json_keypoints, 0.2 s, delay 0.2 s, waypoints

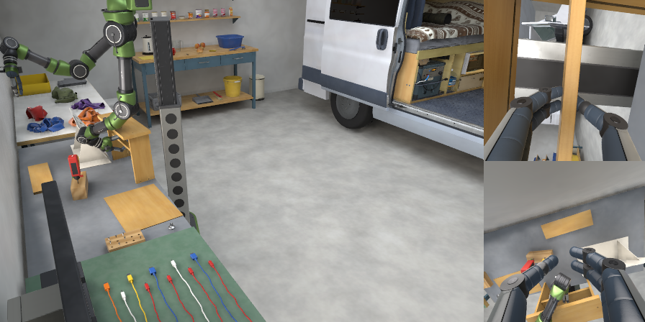R 645 59 510, 0 0 -100, 10 -100 0, 17, tips 0 -18 146, 12 16 147, -12 17 147. L 140 43 180, -99 -11 0, 0 0 -100, 8, tips 0 16 145, 12 -9 146, -12 -9 145. Base. Camera -49 2224 1045, -20 -88 -43, -97 22 -1
{"right": {"points": [644.8, 58.4, 630.0, 643.2, 77.4, 510.1, 646.9, 40.1, 510.0], "thumb": [0.0, -18.0, 145.6], "index": [11.5, 16.4, 146.7], "middle": [-11.5, 16.8, 146.6]}, "left": {"points": [259.6, 56.2, 180.2, 140.3, 43.3, 166.3, 140.3, 43.3, 194.2], "thumb": [0.0, 16.0, 144.8], "index": [11.5, -8.9, 146.1], "middle": [-11.5, -9.0, 145.2]}, "base": [0.0, 0.0, 0.000]}

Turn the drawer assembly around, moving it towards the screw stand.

{"right": {"points": [644.3, 58.3, 630.3, 642.5, 77.8, 510.4, 645.9, 39.6, 510.3], "thumb": [0.0, -18.5, 145.5], "index": [11.5, 16.8, 146.8], "middle": [-11.5, 17.1, 146.8]}, "left": {"points": [259.2, 56.6, 201.9, 139.8, 44.0, 192.5, 139.9, 44.0, 212.4], "thumb": [0.0, -27.2, 113.6], "index": [11.5, 23.6, 125.4], "middle": [-11.5, 20.5, 127.5]}, "base": [0.2, 0.4, 0.000]}
